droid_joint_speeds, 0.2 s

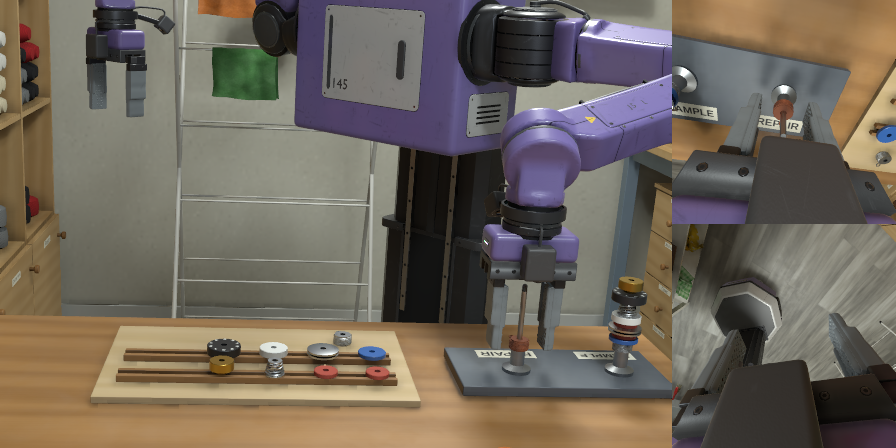R joints 169 -16 -25 131 41 -57 -25, 362 -340 219, 0 0 -100, 0 -100 0, 94. L joints 87 99 76 120 -71 -90 96, 366 443 55, 0 0 -100, 73 -68 0, 48. Torso joints 761. Base. Camera 1221 926 420, -72 -65 -25, -68 73 5

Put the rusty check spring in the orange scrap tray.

[0.00, 0.00, 0.00, 0.00, 0.00, 0.00, 0.00, 0.00, 0.00, 0.00, 0.00, 0.00, 0.00, 0.00, 0.00, 0.92, 0.000, 0.000, 0.000, 0.00]
